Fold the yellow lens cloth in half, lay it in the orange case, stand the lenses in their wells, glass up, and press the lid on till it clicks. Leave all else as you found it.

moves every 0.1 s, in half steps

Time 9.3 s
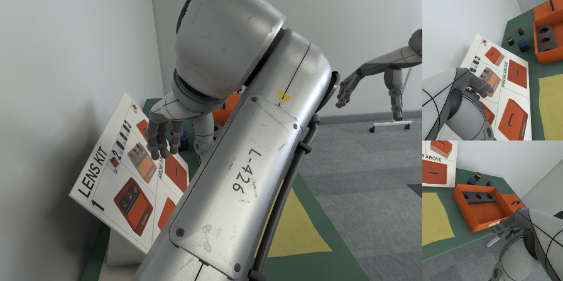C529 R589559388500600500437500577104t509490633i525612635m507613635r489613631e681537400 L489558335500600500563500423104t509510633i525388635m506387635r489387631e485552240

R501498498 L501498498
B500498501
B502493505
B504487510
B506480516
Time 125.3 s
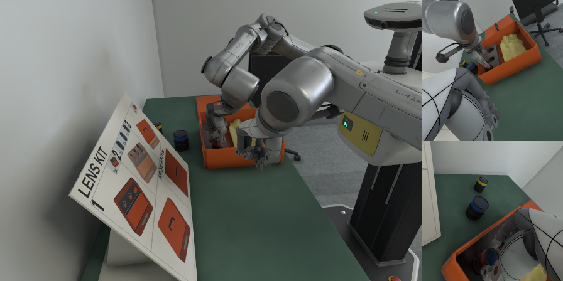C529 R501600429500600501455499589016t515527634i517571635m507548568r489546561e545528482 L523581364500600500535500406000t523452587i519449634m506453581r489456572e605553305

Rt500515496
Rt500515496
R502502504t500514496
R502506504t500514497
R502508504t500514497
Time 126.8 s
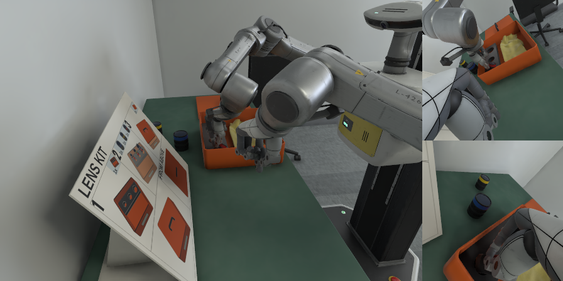C529 R500603429499600501455499589000t517542632i518555632m507548568r489546561e544530482 L523581364500600500535500406000t523452587i519449634m506453581r489456572e605553305

Rt500505499i501495499
Rt500506499
Rt499504499i500496499m500501499r500501499
Rt499497501i499504501
Ri499504502m500500502r500500501
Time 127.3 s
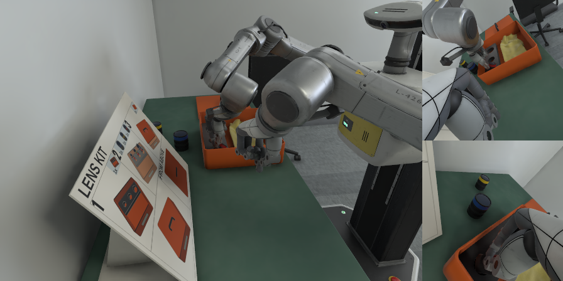C529 R500603429499600501455499589000t517541633i518556633m507549567r489547560e544530482 L523581364500600500535500406000t523452587i519449634m506453581r489456572e605553305

Rm500499504r500498503
R503496502t501502499i500499500m500498505r500498504
R503490502t502508497i501492497m500499502r500499502
R503484502t502510497i502490496m500500499r500501500
R502480501t501507498i501493497m500501497r500501498
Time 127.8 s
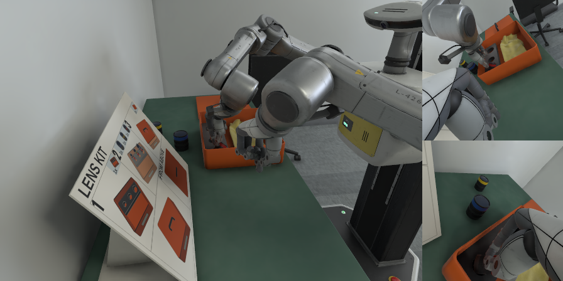C529 R500601429500600501454499589000t518543632i519555633m507548570r489546563e545529483 L523581364500600500535500406000t523452587i519449634m506453581r489456572e605553305

R502486501t499493502i499508502m500500499r500499500
Rt499496502i499504502m500499510r500497509
Rt499498502i499503502
R502498504
Rt500504500i500497500
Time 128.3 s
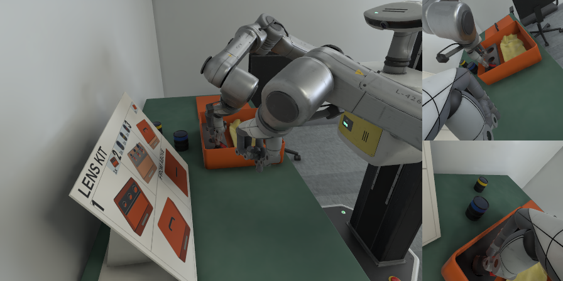C529 R500600429500600501455499589000t517540634i517559635m507547580r489543571e545528483 L523581364500600500535500406000t523452587i519449634m506453581r489456572e605553305

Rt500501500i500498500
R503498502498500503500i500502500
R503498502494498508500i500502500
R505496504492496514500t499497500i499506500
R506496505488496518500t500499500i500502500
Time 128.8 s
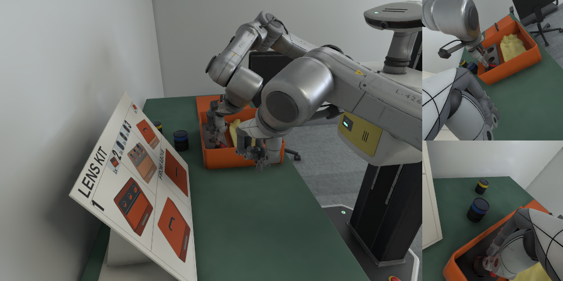C529 R500600429492600496453500588000t517540634i517561635m507547580r489543571e545526485 L523581364500600500535500406000t523452587i519449634m506453581r489456572e605553305

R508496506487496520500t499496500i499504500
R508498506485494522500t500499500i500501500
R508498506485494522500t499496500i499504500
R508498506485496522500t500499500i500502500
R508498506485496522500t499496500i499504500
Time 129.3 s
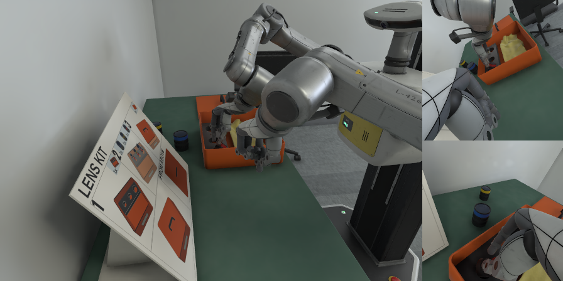C529 R501600429475595484449501586003t516536634i517564635m507547580r489543571e546521493 L523581364500600500535500406000t523452587i519449634m506453581r489456572e605553305

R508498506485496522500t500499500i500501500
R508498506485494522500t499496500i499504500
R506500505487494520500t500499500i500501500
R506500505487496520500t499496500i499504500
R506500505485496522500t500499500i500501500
